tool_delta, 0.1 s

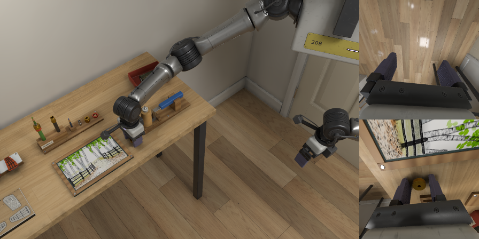R -200 1093 787, 0 100 0, -67 0 74, 42. L 415 1005 648, -16 99 3, 82 11 56, 94. Base. Camera 1108, -2 78 63, 100 2 0

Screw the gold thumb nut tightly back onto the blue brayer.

R500501500500500500461 L500500500 B500500500
